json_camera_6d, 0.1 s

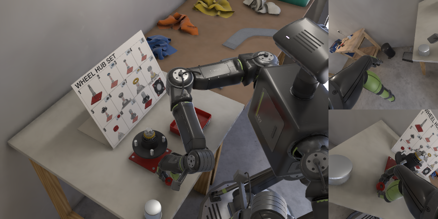R 16 247 1098, 0 69 73, -80 -44 41, 23, tips 15 26 125, 24 64 125, 6 64 126, -10 41 61, -21 40 56. L 95 335 739, 0 69 72, 99 -11 11, 96, tips 15 12 123, 21 -106 124, 4 -106 125, -13 -107 122, -28 -104 102. Base. Camera 989, 0 -69 -72
{"right": {"position": [0.016, 0.247, 1.098], "rotation": [-0.606, 0.578, -0.547, -0.795, -0.443, 0.413], "gripper": 0.023, "thumb": [0.015, 0.026, 0.125], "index": [0.024, 0.064, 0.125], "middle": [0.006, 0.064, 0.126], "ring": [-0.010, 0.041, 0.061], "little": [-0.021, 0.040, 0.056]}, "left": {"position": [0.095, 0.335, 0.739], "rotation": [-0.158, -0.715, 0.681, 0.987, -0.114, 0.109], "gripper": 0.096, "thumb": [0.015, 0.012, 0.123], "index": [0.021, -0.106, 0.124], "middle": [0.004, -0.106, 0.125], "ring": [-0.013, -0.107, 0.122], "little": [-0.028, -0.104, 0.102]}, "base": [0.000, 0.000, 0.000]}

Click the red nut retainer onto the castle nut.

{"right": {"position": [0.015, 0.220, 1.073], "rotation": [-0.606, 0.578, -0.546, -0.796, -0.443, 0.413], "gripper": 0.008, "thumb": [0.015, 0.031, 0.124], "index": [0.023, 0.062, 0.125], "middle": [0.006, 0.062, 0.125], "ring": [-0.010, 0.041, 0.061], "little": [-0.021, 0.040, 0.056]}, "left": {"position": [0.095, 0.335, 0.739], "rotation": [-0.159, -0.714, 0.682, 0.987, -0.114, 0.110], "gripper": 0.096, "thumb": [0.015, 0.012, 0.123], "index": [0.021, -0.106, 0.124], "middle": [0.004, -0.106, 0.125], "ring": [-0.013, -0.107, 0.122], "little": [-0.028, -0.104, 0.102]}, "base": [0.000, 0.000, 0.000]}
